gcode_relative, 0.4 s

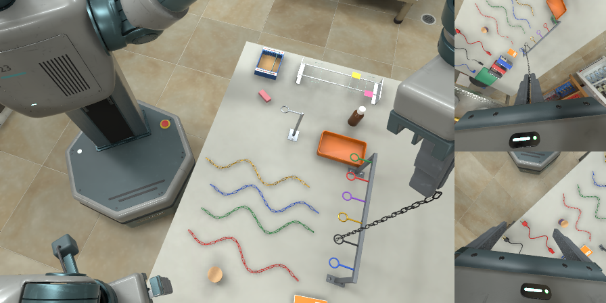R 640 63 177, 0 0 -100, 0 100 0, 128. L 654 482 476, 32 13 -94, -28 96 4, 5. Camera 678 240 797, -38 13 -92, 35 94 -1

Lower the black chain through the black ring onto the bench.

T2 G91 G1 X1.1 Y0.5 Z-0.4 A0.0 B0.0 C0.0 S0.0
